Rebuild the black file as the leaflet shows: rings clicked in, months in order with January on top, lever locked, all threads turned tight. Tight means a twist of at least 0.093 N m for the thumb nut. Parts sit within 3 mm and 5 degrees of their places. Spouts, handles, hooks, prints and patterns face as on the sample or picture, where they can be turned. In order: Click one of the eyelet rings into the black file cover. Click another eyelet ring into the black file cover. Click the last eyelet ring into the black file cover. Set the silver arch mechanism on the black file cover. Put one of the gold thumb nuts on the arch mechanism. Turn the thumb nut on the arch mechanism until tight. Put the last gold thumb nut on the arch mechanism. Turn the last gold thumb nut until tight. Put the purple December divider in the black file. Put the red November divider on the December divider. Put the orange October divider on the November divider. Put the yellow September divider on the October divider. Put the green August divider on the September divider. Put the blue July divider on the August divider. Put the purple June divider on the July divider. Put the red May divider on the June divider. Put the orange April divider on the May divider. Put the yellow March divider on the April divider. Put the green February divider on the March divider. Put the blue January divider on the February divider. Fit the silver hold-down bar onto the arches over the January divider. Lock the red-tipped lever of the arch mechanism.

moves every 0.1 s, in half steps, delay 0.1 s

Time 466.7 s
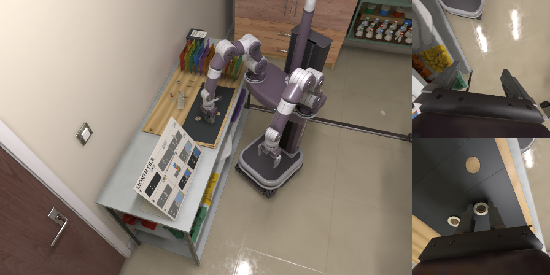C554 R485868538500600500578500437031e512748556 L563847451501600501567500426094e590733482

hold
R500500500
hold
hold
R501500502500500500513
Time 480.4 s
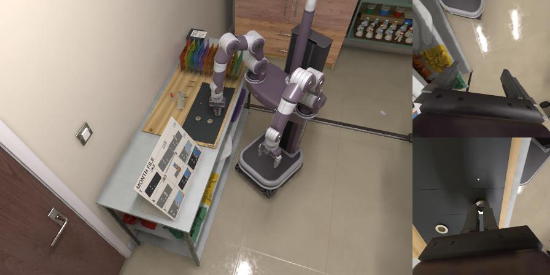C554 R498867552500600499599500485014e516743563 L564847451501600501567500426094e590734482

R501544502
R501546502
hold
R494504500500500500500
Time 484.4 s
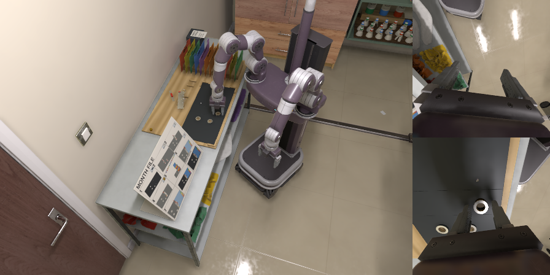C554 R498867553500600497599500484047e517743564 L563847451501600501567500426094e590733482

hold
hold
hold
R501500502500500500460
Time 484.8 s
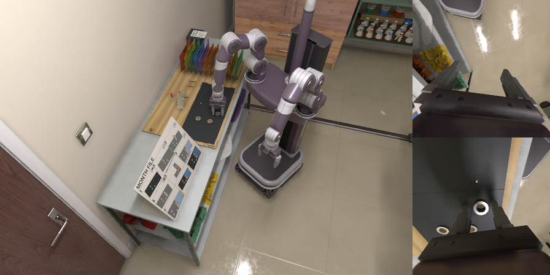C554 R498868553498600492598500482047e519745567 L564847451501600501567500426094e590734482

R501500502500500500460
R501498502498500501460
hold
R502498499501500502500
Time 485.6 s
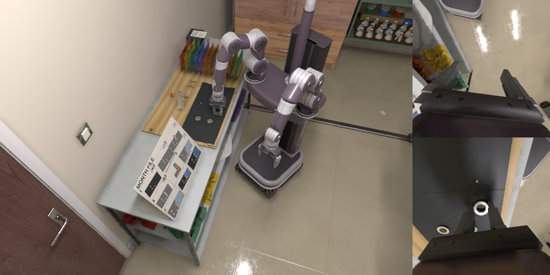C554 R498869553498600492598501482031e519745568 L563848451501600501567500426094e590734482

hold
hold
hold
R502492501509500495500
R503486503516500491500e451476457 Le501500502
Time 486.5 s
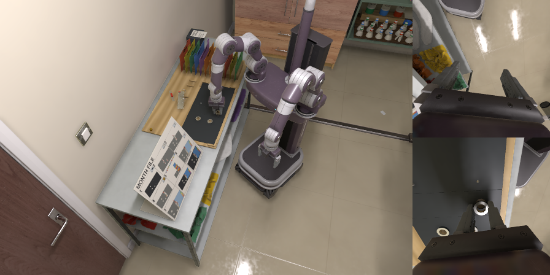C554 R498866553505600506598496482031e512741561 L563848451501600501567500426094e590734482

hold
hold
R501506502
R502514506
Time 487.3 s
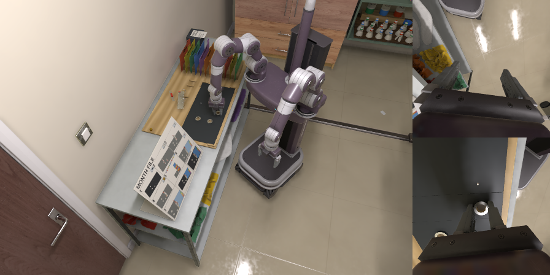C554 R498869554505600507598496482031e511744559 L563847451501600501567500426094e590734482

R501502502500500500513
R501500502
hold
hold
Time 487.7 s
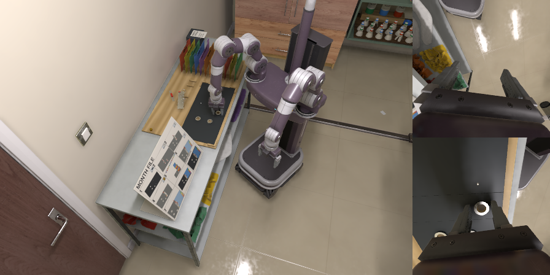C554 R498869554505600507598496482044e511744559 L563848451501600501567500426094e590734482

R502498501
R502490501499500502500
R502482501495500505500
R502484499489500507500
R502490499488500508500
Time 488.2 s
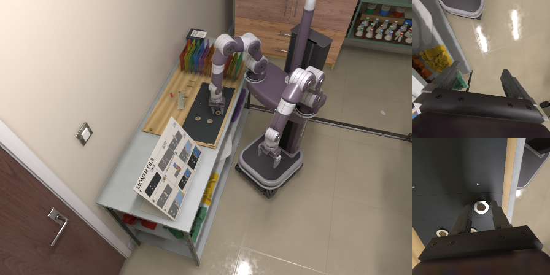C554 R499867554503600505598498482044e512742560 L563847451501600501567500426094e590734482

R501494502
hold
hold
R501500502500500500470
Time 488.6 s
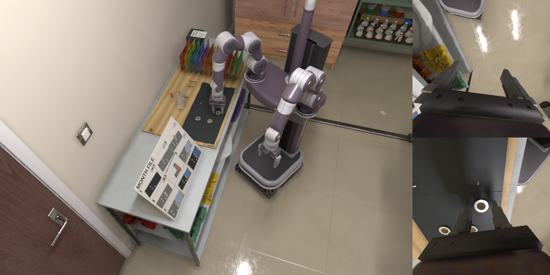C554 R499866554500600500598500482044e513740562 L563847451501600501567500426094e590734482

hold
hold
R502498499
R502500499
R502506501
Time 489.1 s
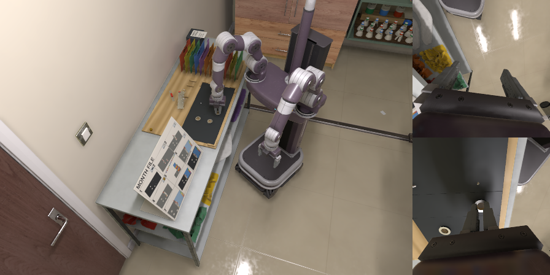C554 R499866554500600500598500482014e513740562 L563847451501600501567500426094e590734482

R502514501
R501518502
R500520500
R500526500
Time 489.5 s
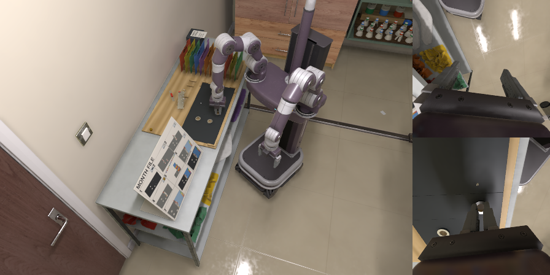C554 R499868554500600500598500482014e511742562 L563847451501600501567500426094e590734482

R500534500
R500534500500500500500
hold
hold
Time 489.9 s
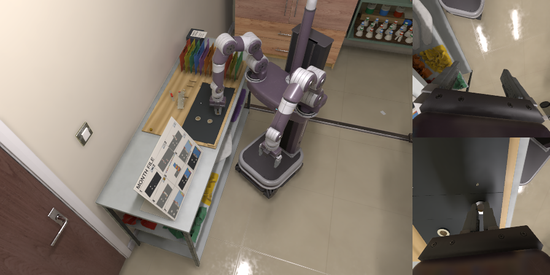C554 R499868554500600500598500482014e511743561 L564847451501600501567500426094e590734482

hold
R501518502
R499498502500500500540
R493468506500500500540
R481436515499498502536
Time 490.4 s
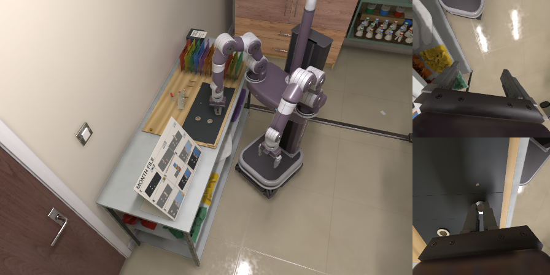C554 R499868554500600500598500482020e512742562 L563848451501600501567500426094e590734482

R460428536501496502500
R438436554500494500500
R423442560500494500500
R421444561500492500500
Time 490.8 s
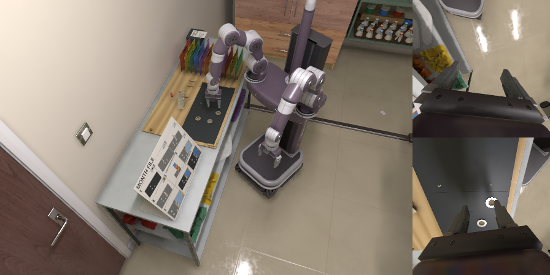C554 R490855561500600500599500485056e516733571 L564847451501600501567500426094e590734483

R422448563502492499500
R420452565502494499500
R417458568502494501500
R415468569502492501500
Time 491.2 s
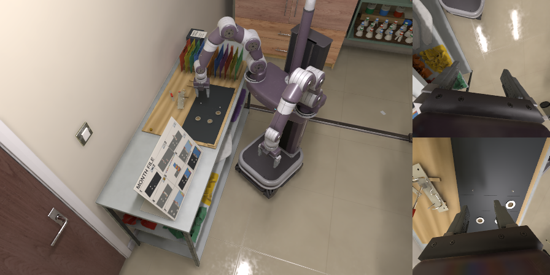C554 R476846571500600499599499489056e514731580 L563847451501600501567500426094e590734482

R413478569502492501500
R411484570501494502500
R411492570501494502500
R415502569502492501500
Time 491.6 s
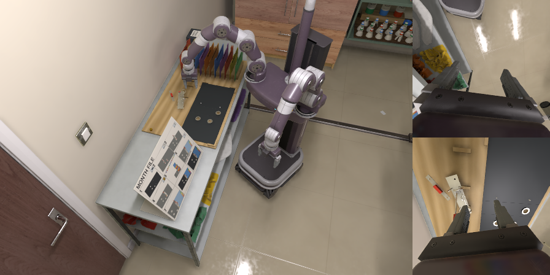C554 R455839587500600499600500495056e506735587 L563847451501600501567500426094e590734482

R425526560502494501500
R439550550501494502500
R463572531
R485582512501496502500
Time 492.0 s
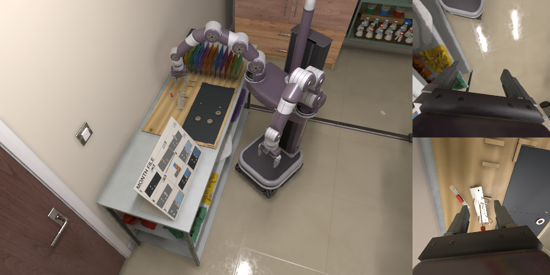C554 R439845600501600500600499500056e494747594 L563847451501600501567500426094e590734482

R497568503
R502548501
R502524501
hold
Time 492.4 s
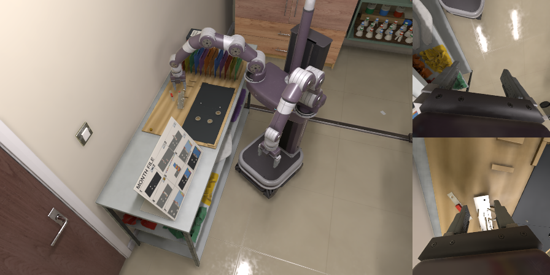C554 R436859601501600500600499502056e489756595 L563847451501600501567500426094e590734482

hold
hold
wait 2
R504496499
hold
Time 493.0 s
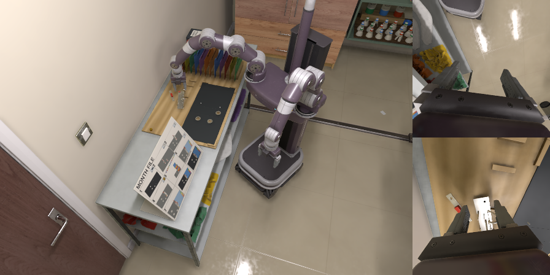C554 R436860601500600500600500502056e488757595 L563847451501600501567500426094e590734482

hold
hold
R503510497
R503522495
R503530495
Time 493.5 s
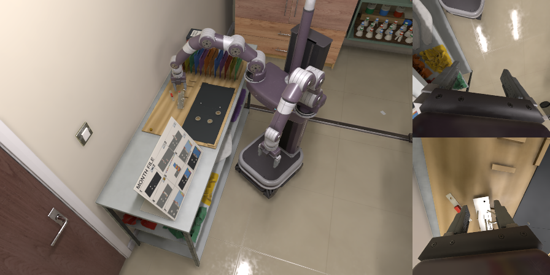C554 R437861601500600500600500501056e488757595 L563847451501600500567500426094e590734482

R501528496500502500500
R501524498
R502518499
R502508499501500502500
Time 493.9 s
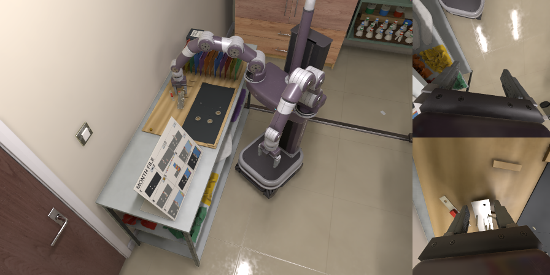C554 R437868600501600500600499501056e486761595 L563847451501600500567500426094e590734482

hold
hold
hold
R502498501500500500460
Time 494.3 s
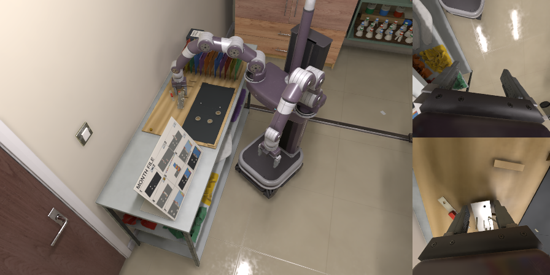C554 R437869600500600500600500501056e486762595 L563847451501600501567500426094e590734482

R502498501500500500460
R502498499500500500460
R504498499500500500490
R504498499500500500490
R502498499500500500490
hold
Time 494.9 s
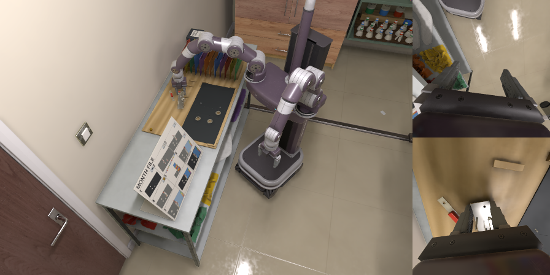C554 R437869600500600500600500501039e486762595 L563847451501600500567500426094e590734482

hold
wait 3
R505482503
R512462505500504500500
R529440517500516500500
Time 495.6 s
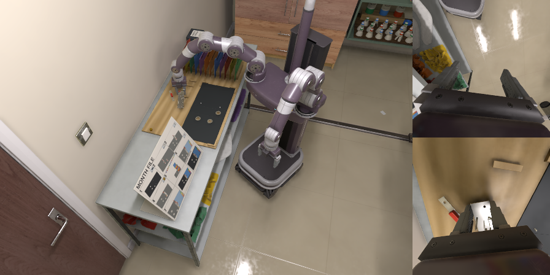C554 R437867601500600500600500500039e486762595 L563847451501600500567500426094e590734482

R550428532500528500500
R563424541500536500500
R568426544500538500500
R570428545499538498500
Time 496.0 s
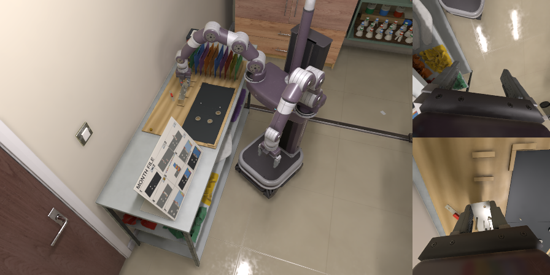C554 R447853607499600500598501480039e495748597 L563847451501600501567500426094e590734482

R570428545499538498500
R568428544499540498500
R570428543499540498500
R568430546499538498500
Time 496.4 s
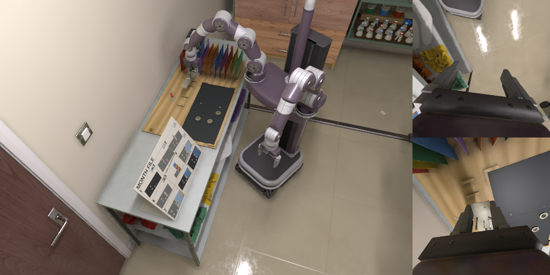C554 R461838617499600500588501453039e509735601 L563847451501600501567500426094e590734482

R568432546499538498500
R568440544499538498500
R570446543500538500500
R568454544500538500500
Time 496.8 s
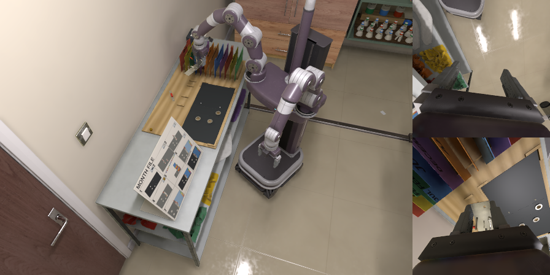C554 R475825626500600500572500431039e523726602 L563847451501600501567500426094e590734482

R568460546499540498500
R568468546501540498500
R568474546501538498500
R568482544499538498500
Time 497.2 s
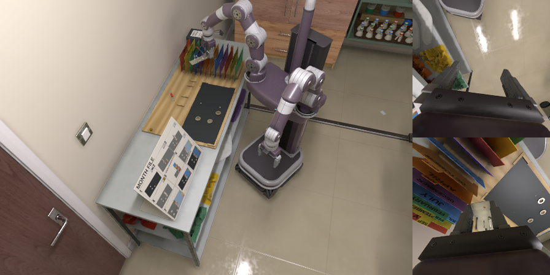C554 R488818635500600500550500413039e534721602 L563847451501600501567500426094e590734482

R568490546500538500500
R568496546500538500500
R568502546502540499500
R568504546501540498500
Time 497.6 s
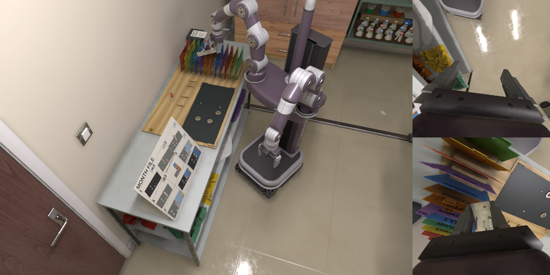C554 R502816644499600499524500403039e541720602 L563847451501600501567500426094e590734482

R568506546499538498500
R568506546500538500500
R568504546502540499500
R568504546501540498500
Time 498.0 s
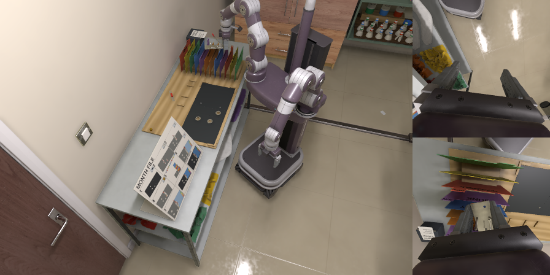C554 R516818654499600499496499400039e545720605 L563847451501600501567500426094e590734482

R566504544501538498500
R556504537502530499500
R540502526500522500500
R523500515500512500500
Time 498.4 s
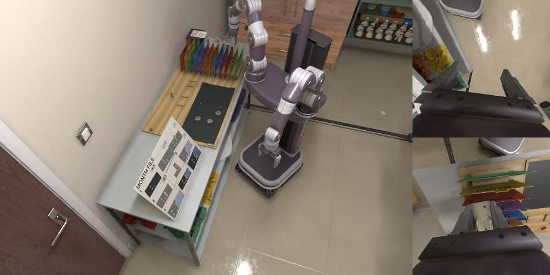C554 R528819662500600500472500404039e548721609 L563847451501600500567500426094e590734482

hold
hold
hold
hold
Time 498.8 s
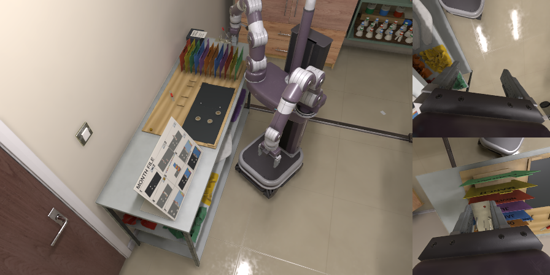C554 R530819663500600500469500405039e548721610 L563847451501600500567500426094e590734482

hold
R500500500
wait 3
B502501500
B507505500
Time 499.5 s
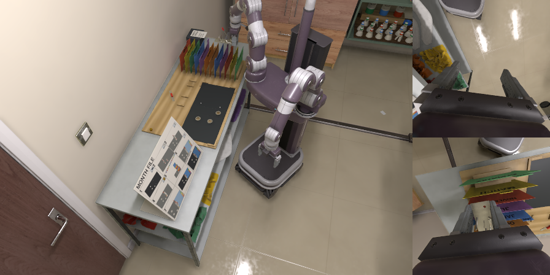C554 R530820663500600500469500405039e548721610 L563847451501600500567500426094e590734482

B516510499
B525516499
B533521499
B540526499
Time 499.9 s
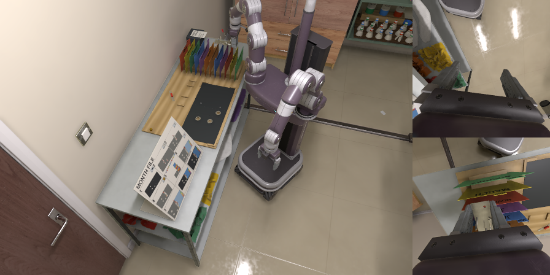C554 R529820657500600499469499405039e546721604 L562847445501600500567500426094e588734475

B546530499
B551533499
B554535498
B557537498
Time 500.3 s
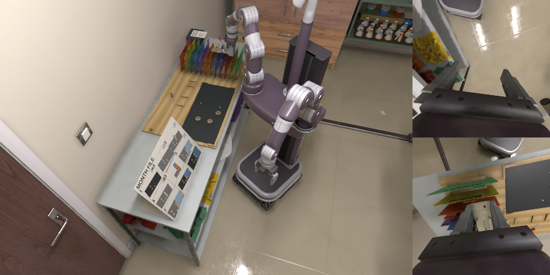C554 R523820635500600500468500405039e541721582 L555847423501600500567500426094e582734454

B559538498
B559538499
B557537499
B555536499
